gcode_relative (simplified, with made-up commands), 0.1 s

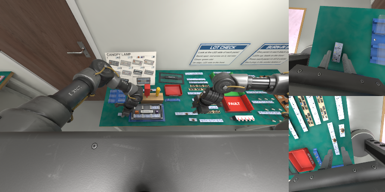R 355 -351 142, 0 0 -100, -100 -1 0, 27. L 368 172 23, -13 45 -88, 98 -6 -18, 36. Base. Camera 116 0 782, 48 0 -88, 0 -100 0

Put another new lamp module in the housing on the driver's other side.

T2 G91 G1 X0.2 Y-0.1 Z-0.4
